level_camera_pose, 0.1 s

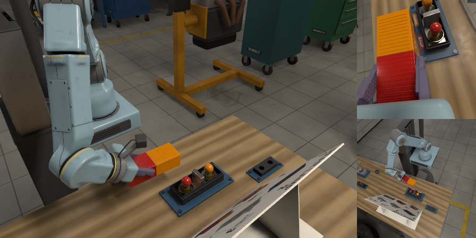R -81 505 487, 69 57 44, 53 0 -85, 57. Base. Camera 606, -1 58 82, 100 1 0
R480626372569557544553500415057 B500500500

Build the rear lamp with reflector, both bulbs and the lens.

R495623372568557546557499417048
